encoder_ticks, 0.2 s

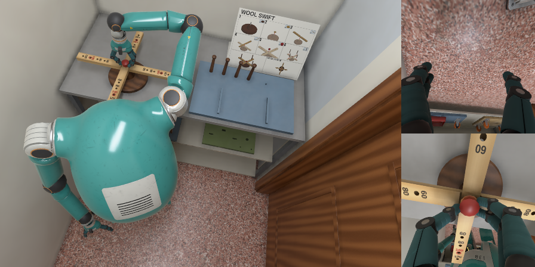R joints 131 63 -82 113 -72 86 4, 453 -99 917, 0 2 -100, -28 -96 -2, 25, tips 0 -20 145, 12 23 146, -12 21 146. L joints 23 21 -126 38 -20 -17 -132, -166 299 233, -27 -2 -96, -18 -98 7, 126, tips 0 75 145, 12 -74 147, -12 -74 147. Torso joints 353. Base. Camera -404 -72 1873, 37 -24 -90, -33 -94 11
3533,2770,1110,3331,1230,3023,2090,25,0,-20,145,12,23,146,-12,21,146,2314,2287,612,2485,1823,1857,552,126,0,75,145,12,-74,147,-12,-74,147,353,0,0,2048

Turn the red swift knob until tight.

3540,2772,1100,3327,1237,3014,2274,10,0,4,134,12,2,139,-12,0,139,2314,2287,612,2485,1823,1856,552,126,0,75,145,12,-74,147,-12,-74,147,353,0,0,2048
